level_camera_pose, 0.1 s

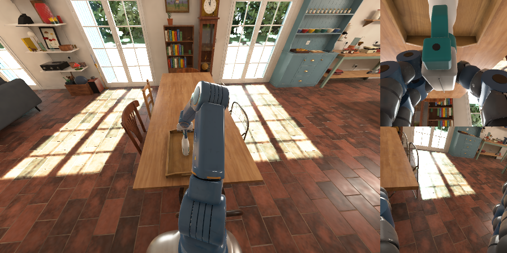R 413 492 -167, 37 7 93, 92 -20 -35, 115, tips 0 -72 116, 15 70 117, -15 70 117. L -38 628 659, -6 87 50, -99 2 -15, 18, tips 0 20 115, 16 -20 117, -15 -20 117. Camera 904, 0 68 74, 100 0 0
R603623208537507593592480465115t500500500i500500500m500500500 L491657415494587550401502485018t500500500i500500500m500500500

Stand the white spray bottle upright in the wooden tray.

L491658414494586550401502485003t500481486i499518489m499518490
